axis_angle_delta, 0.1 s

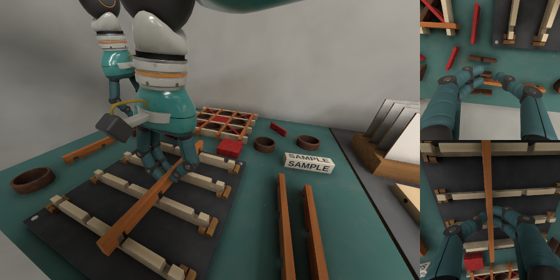R 378 119 880, 1 10 -100, 23 97 10, 3, tips 0 -11 145, 12 10 147, -12 9 147. L 571 299 921, 7 -1 -100, -97 24 -7, 20, tips 0 19 145, 12 -18 147, -12 -18 147. Base. Head 10 30. Camera 197 15 1059, 85 15 -50, 17 -99 0

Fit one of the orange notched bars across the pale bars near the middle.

right position: 0.0 0.0 -0.1; rotation: 0.17 -0.99 0.00 0.5; gripper: 0.0; thumb: 0.0 3.1 -2.1; index: 0.0 -2.6 -1.5; middle: 0.0 -2.6 -1.5
left position: 0.0 0.0 0.0; gripper: 2.1; thumb: 0.0 0.0 -0.1; index: 0.0 0.0 0.0; middle: 0.0 0.0 0.0
base: 0.0 0.0 0.0
